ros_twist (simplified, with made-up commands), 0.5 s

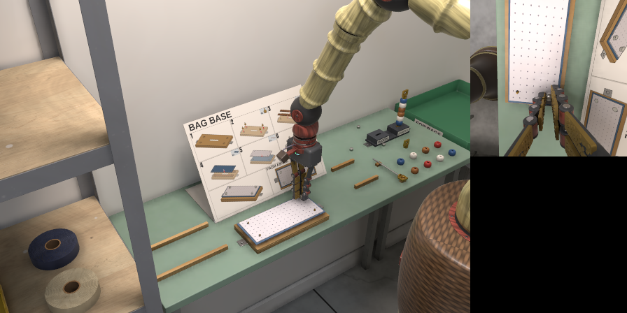R 529 -81 54, 0 0 -100, 95 -30 0, 10. Base. Camera 42 965 975, 47 -68 -57, -84 -54 -4

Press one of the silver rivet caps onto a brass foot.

twist: {linear: {x: 0.000, y: 0.001, z: -0.009}, angular: {x: 0.00, y: 0.00, z: 0.00}}
gripper: {position: 0.000}
cmd_vel: {linear: {x: 0.000, y: 0.000}, angular: {z: 0.000}}
